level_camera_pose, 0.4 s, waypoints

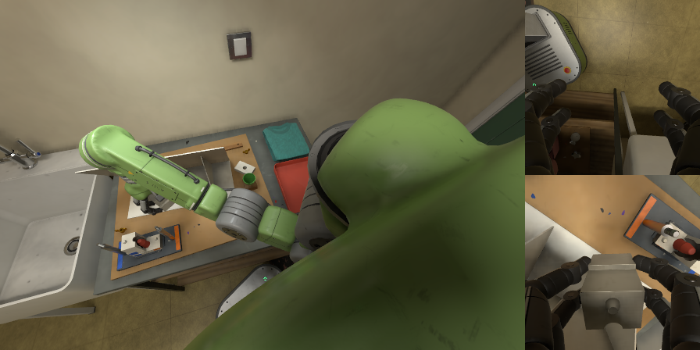R -310 553 264, 0 100 2, -63 2 -78, 42, tips 18 -29 146, 18 29 146, -18 29 146, -18 -29 146. L -394 682 -283, 0 100 0, -95 0 -32, 101, tips 18 58 147, 18 -58 147, -18 -58 147, -18 59 147. Base. Camera 732, 0 84 54, 100 0 0
R422638316500600502437502422042t500500500i500500500m500500500r500500500 L401671179500600500405500468101t500500500i500500500m500500500r500500500 B500500500

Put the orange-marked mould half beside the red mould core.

R416634308500600501468501405027t500523492i500467487m500467487r500533487 L401671179500600500405500469101
